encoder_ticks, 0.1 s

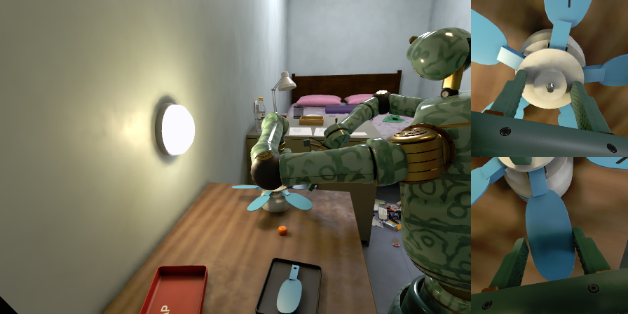R joints 108 15 -108 106 -123 50 23, 489 86 849, 23 51 -83, 91 -42 -1, 55. L joints 90 40 -72 98 -143 124 150, 542 200 878, 0 0 -100, -67 -74 0, 55. Torso joints 215. Base. Camera -99 898 1317, 73 -59 -34, -64 -76 -5
3278,2219,825,3254,644,2622,2311,55,3076,2500,1225,3166,422,3464,3757,55,215,0,0,2048

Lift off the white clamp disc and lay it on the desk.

3278,2219,825,3254,644,2621,2311,55,3077,2500,1225,3167,423,3465,3757,15,215,0,0,2048
